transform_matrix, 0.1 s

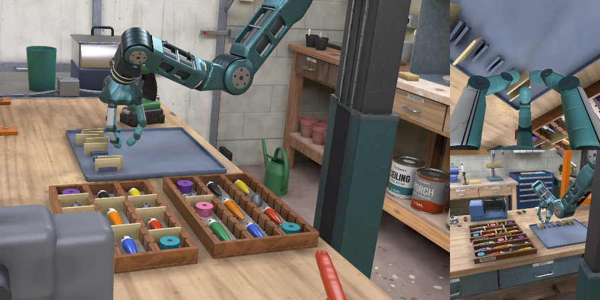R 532 130 70, -5 1 -100, -52 85 4, 20, tips 0 -19 153, 15 9 152, -16 9 152. Base. Camera 538 1486 490, -18 -94 -30, -98 16 8
matrix: -0.852 -0.522 -0.049 0.532 -0.523 0.852 0.012 0.130 0.035 0.036 -0.999 0.070; gripper: 0.020; thumb: 0.000 -0.019 0.153; index: 0.015 0.009 0.152; middle: -0.016 0.009 0.152
base: 0.000 0.000 0.000

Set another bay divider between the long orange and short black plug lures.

matrix: -0.939 -0.342 -0.020 0.569 -0.342 0.940 0.005 0.089 0.017 0.011 -1.000 0.070; thumb: 0.000 -0.018 0.152; index: 0.016 0.009 0.152
